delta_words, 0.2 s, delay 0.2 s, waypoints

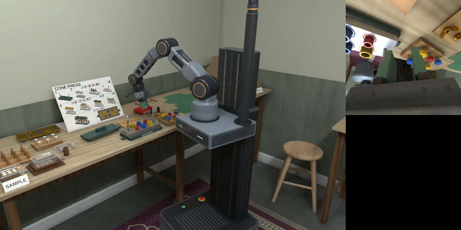R -185 604 1765, 27 96 -3, 10 0 99, 30. Base. Camera 733, 0 35 94, 100 1 0

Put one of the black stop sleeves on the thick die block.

R right 20 down 26 away 121 ccw 13 tipright 10 B501500500
